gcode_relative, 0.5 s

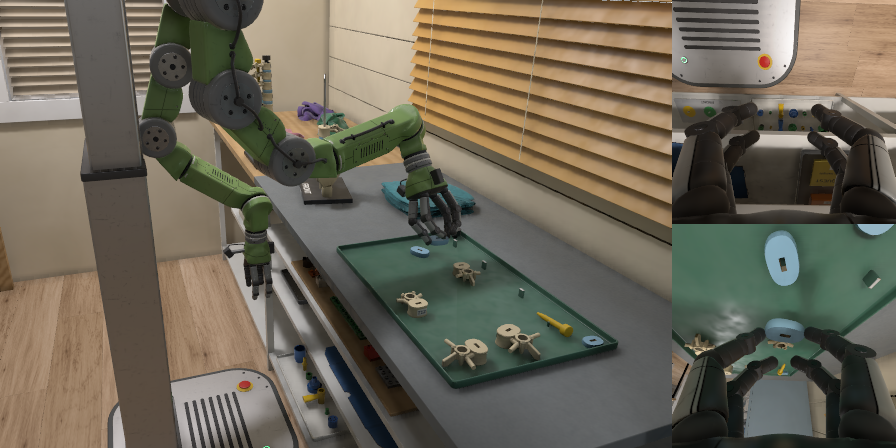R 527 -229 828, 15 -52 -84, 96 28 0, 41, tips 19 -27 147, 18 30 146, -18 15 144, -18 -15 144. L 208 189 532, 0 0 -100, 0 100 0, 59, tips 18 38 146, 18 -38 147, -18 -38 147, -18 38 147. Base. Camera -92 -1198 1320, 33 86 -39, 94 -35 2

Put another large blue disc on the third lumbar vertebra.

T1 G91 G1 X4.3 Y101.7 Z95.8 A0.4 B0.4 C18.7 S27.4
T2 G91 G1 X0.0 Y0.0 Z0.0 A0.0 B0.0 C0.0 S59.5
